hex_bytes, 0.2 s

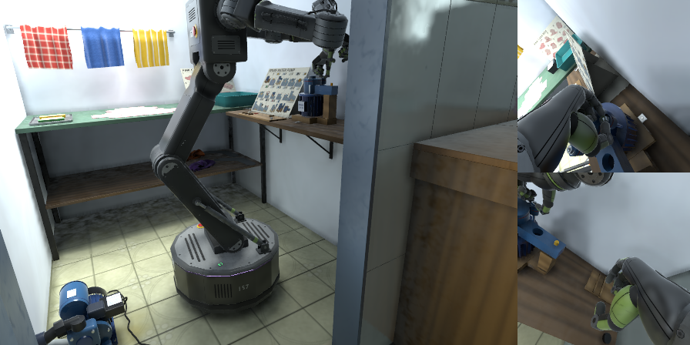R 323 -9 1331, 0 100 0, 87 0 50, 23, tips 17 21 106, 17 73 107, 6 44 74, -10 40 66, -21 39 60. L 321 60 1618, -1 100 0, 36 1 -93, 3, tips 18 -34 107, 18 -60 108, 7 -44 74, -10 -40 66, -21 -39 59. Base. Camera 1027, -1 32 95, 100 3 0

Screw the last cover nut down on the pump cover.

800800800800800800C108008008008008008008008008008008008008008008007FC7F980A7FD80293BFFF80D79D7D080B8557D98008017E28018017D880E8007D9800800800
